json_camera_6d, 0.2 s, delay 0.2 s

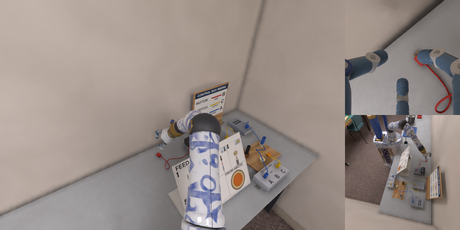R -71 159 1021, -46 41 79, 65 76 -1, 45, tips 0 -30 146, 27 15 146, -26 15 146. Base. Head -33 35. Camera 1621, 0 -82 -57
{"arm": {"position": [-0.071, 0.159, 1.021], "rotation": [0.602, -0.508, 0.616, 0.652, 0.758, -0.013], "gripper": 0.045, "thumb": [0.000, -0.030, 0.146], "index": [0.027, 0.015, 0.146], "middle": [-0.026, 0.015, 0.146]}, "base": [0.000, 0.000, 0.000], "head": [-0.584, 0.604]}

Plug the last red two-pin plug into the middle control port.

{"arm": {"position": [-0.081, 0.203, 1.052], "rotation": [0.664, -0.429, 0.613, 0.581, 0.812, -0.061], "gripper": 0.045, "thumb": [0.000, -0.030, 0.146], "index": [0.027, 0.015, 0.146], "middle": [-0.026, 0.015, 0.146]}, "base": [0.000, 0.000, 0.000], "head": [-0.584, 0.605]}
